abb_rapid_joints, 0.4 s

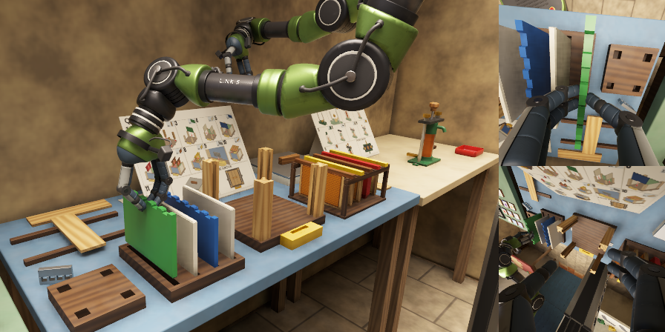R joints 17 49 40 69 -112 100, 658 -236 369, -27 50 -82, -14 -86 -48, 75, tips 0 -46 146, 12 46 147, -12 46 147. L joints 1 15 76 -35 -77 -109, 582 287 164, -2 -5 -100, 36 93 -5, 5, tips 0 12 145, 12 -9 146, -12 -9 147. Torso joints 815. Base. Camera 114 828 455, 40 -87 -29, -90 -43 3
T_ROB_R: MoveAbsJ [16.8,49.5,40.0,69.5,-112.4,99.7], vmax, fine, tool0;
T_ROB_R: g_MoveTo 74.9;
T_ROB_R: Set_thumb [0.0,-46.5,145.9];
T_ROB_R: Set_index [11.5,45.5,146.9];
T_ROB_R: Set_middle [-11.5,45.5,146.9];
T_ROB_L: MoveAbsJ [1.4,15.2,75.7,-34.7,-77.2,-109.1], vmax, fine, tool0;
T_ROB_L: g_MoveTo 4.6;
T_ROB_L: Set_thumb [0.0,12.4,144.5];
T_ROB_L: Set_index [11.5,-9.4,146.2];
T_ROB_L: Set_middle [-11.5,-9.2,146.7];
Set_torso [814.9];
Set_base [0.0,0.0,0.0];

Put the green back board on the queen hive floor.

T_ROB_R: MoveAbsJ [16.8,49.4,40.1,69.5,-112.4,99.8], vmax, fine, tool0;
T_ROB_R: g_MoveTo 75.2;
T_ROB_R: Set_thumb [0.0,-46.7,145.9];
T_ROB_R: Set_index [11.5,46.2,146.9];
T_ROB_R: Set_middle [-11.5,46.2,146.9];
T_ROB_L: MoveAbsJ [0.0,14.3,87.0,-33.4,-81.6,-119.6], vmax, fine, tool0;
T_ROB_L: g_MoveTo 0.0;
T_ROB_L: Set_thumb [0.0,-2.7,137.8];
T_ROB_L: Set_index [11.5,1.1,141.1];
T_ROB_L: Set_middle [-11.5,3.2,141.2];
